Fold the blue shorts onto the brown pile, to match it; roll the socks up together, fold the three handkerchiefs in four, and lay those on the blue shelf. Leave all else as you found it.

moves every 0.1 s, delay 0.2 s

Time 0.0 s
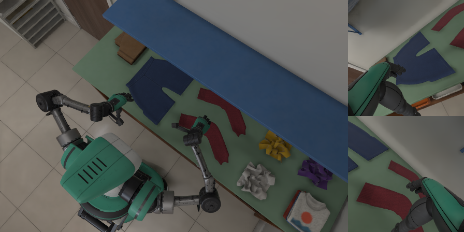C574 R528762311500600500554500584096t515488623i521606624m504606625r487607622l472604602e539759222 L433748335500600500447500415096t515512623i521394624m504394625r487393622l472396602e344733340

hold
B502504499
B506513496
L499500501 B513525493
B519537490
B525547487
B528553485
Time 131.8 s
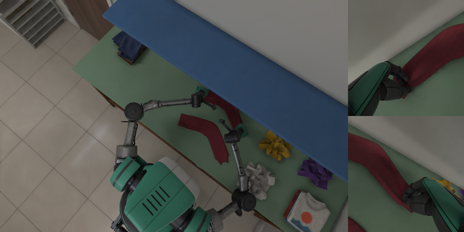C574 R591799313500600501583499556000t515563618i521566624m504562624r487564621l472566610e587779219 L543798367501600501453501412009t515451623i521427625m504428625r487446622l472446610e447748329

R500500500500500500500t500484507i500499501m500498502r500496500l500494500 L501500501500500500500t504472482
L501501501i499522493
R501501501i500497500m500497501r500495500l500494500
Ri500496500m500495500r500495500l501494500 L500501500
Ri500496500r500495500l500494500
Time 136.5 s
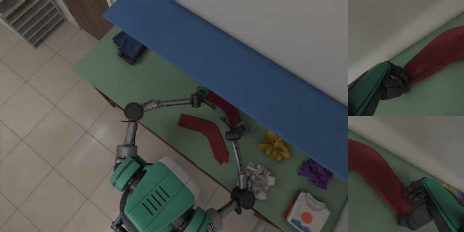C574 R594798317503600502583497556046t515516624i521577625m504578625r487577622l473580609e586778221 L543798367501600501453501411000t516442620i522430625m504433624r487435622l472432609e446748329

Rm501500500
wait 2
Rt500502500i500498500m500498500r500497500l500499500
Rt500505500i500496500m500495500r500494500l500496500
Ri500496500
Ri500496500m500495500r500494500l500496500
Rt500505500i500496500m500495500r500494500l500496500
Ri500496500m500495500r500494500
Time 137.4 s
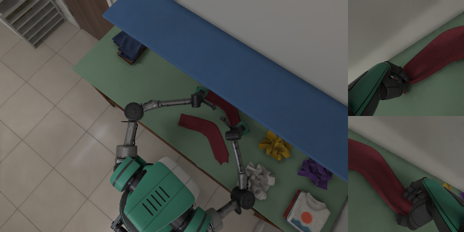C574 R594798316502600502583497556042t515517624i521574625m504573625r487572622l473576609e585778221 L543798367501600501453501411000t516442620i522430625m504433624r487435622l472432609e447748329

Rt500505500i500496500m500495500r500494500l500496500
Rt500506500i500496500m500495500r500494500l500496500
Ri500496500m500495500r500494500l500496500
Rt500507500i500496500m500495500r500494500l500495500
R501503500t500508500i500495500m500495500r500494500l500495500
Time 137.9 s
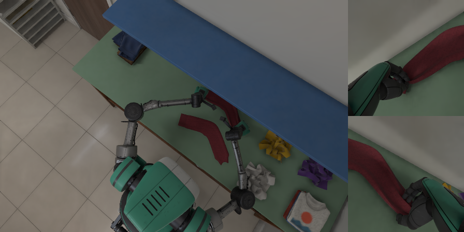C574 R594798316502600502583497556034t515518625i521567625m504566626r487561622l473570609e585778221 L543798367501600501453501412000t516442620i522430625m504433624r487435622l472432609e447748329

Rt500509500i500495500m500494500r500494500l500495500
Rt500510499i500495500m500494500r500494499l500494500
R502504500t500511499i500495500m499494500r500493499l500494500
Rt500511499i500495500m499494499r500494500l500494500
R501504500i500495500m500494500r500495500l500494500
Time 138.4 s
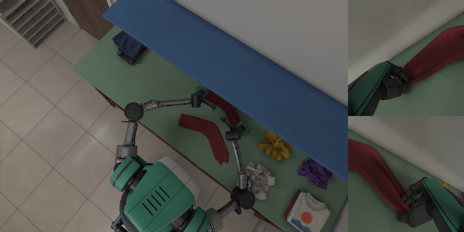C574 R594798316502600502583497556022t515523625i521561625m504559626r487553622l472562610e586778221 L543798367501600501453501412000t516442620i522430625m504433624r487435622l472432609e447748329

Rt500508500i500494500m500494500l500494500
Rt500508500i500494500m500494500l500494500
Rt500508499i500493499m500493499l500494500
Rt500508499i500492498m500500499
Rt500508499i500493498
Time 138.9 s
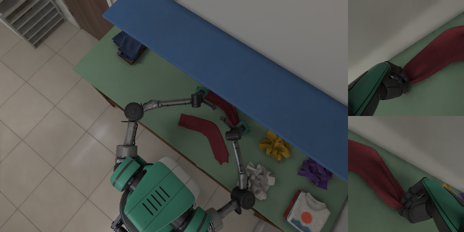C574 R594798317503600502583496556003t515534625i521554626m504550626r487547622l472551610e586778221 L543798367501600501453501411000t516442620i522430625m504433624r487435622l472432609e446748329

hold
Rt501515495i499492497m501495498
Rt504530486i498483493m501489496
Rt506542476i497476488m501485494
hold
Rm501487493
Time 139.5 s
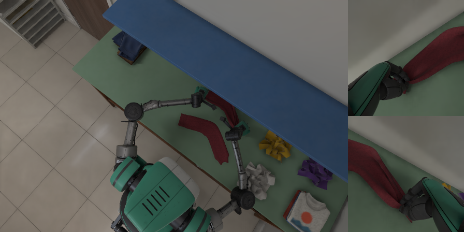C574 R594798316503600502583496556000t515538625i522551626m504550625r487547622l472549610e586778221 L543798367501600501453501411000t516442620i522430625m504433624r487435622l472432609e446748329

R499505501
Ri496476488
R500504500i497475487
hold
hold
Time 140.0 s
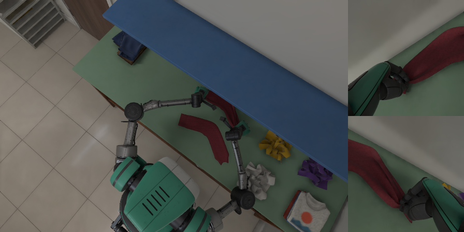C574 R594798317503600502583496556000t515540624i521552626m502548625r487547622l472549610e586778221 L543798367501600501453501411000t516442620i522430625m504433624r487435622l472432609e446748329

hold
Rt506540477
hold
hold
Rt506541476i497474486m503488493
hold
hold
Ri496474487m502487493
hold
hold
R500505500
Rt505542476
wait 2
R500498500499500501500 L500495500
R501490500498500502500 L501487500
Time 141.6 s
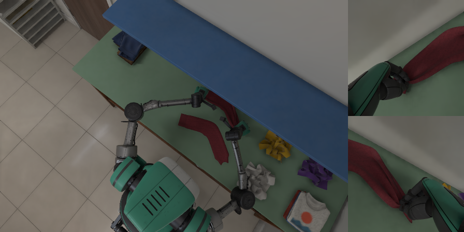C574 R594798317503600502583496556000t516540625i522551626m503548625r487547622l472549610e586778221 L543798367501600501453501411000t516442620i522430625m504433624r487435622l472432609e446748329

R501479500498500502500 L501478500499500500500
R500470498498499502500 L500471498
R498467496 L497468495
R497467494 L495467493500500501500e497484496
R495468491 L492468488
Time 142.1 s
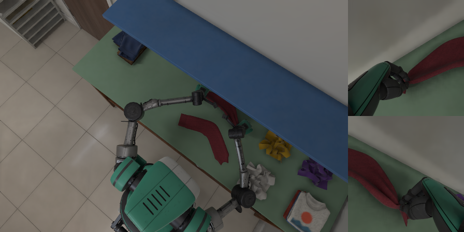C574 R594789316500600499583500556000t516540624i522551626m503548626r487547622l472549610e585775224 L543789367501600500453500412000t516442620i522430625m504433624r487435622l472432609e447746329

R492469487 L489469484
R489477484 L486477481
R489483483 L486484480
R488492481e506498491 L485492479
R486497479e509496485 L484497478
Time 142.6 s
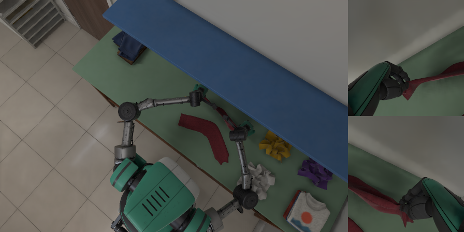C574 R590775310500600500582500557000t516540624i522551626m503548626r487547622l472549610e586769224 L538774360500600500453500412000t516442620i522430625m504433624r487435622l472432609e442739328

R484500477e510492482 L483500476e481497499
R483500476e510487480 L482500474e481496498
R484501476e509487480 L482501474
R485502478e507489482 L484502477
R488502483e505492486 L488502482
